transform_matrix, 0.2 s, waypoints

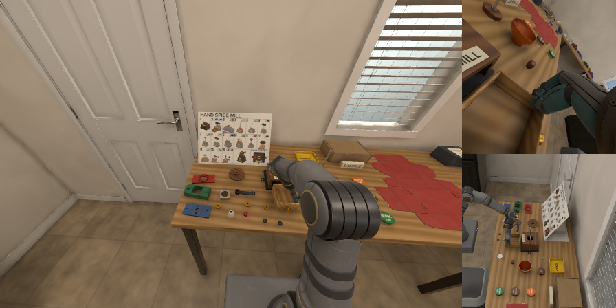R 438 -99 59, -4 -4 -100, -11 -99 4, 0, tips 12 33 104, 21 42 105, 6 44 105. Base. Camera 25 164 630, 78 5 -63, 6 -100 0
matrix: 0.993 -0.111 -0.045 0.438 -0.113 -0.993 -0.036 -0.099 -0.041 0.041 -0.998 0.059; gripper: 0.000; thumb: 0.012 0.033 0.104; index: 0.021 0.042 0.105; middle: 0.006 0.044 0.105
base: 0.000 0.000 0.000

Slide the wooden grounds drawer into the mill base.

matrix: 0.991 -0.128 -0.029 0.445 -0.129 -0.991 -0.034 -0.100 -0.024 0.038 -0.999 0.057; thumb: 0.021 0.071 0.077; index: 0.012 0.020 0.093; middle: 0.003 0.025 0.092
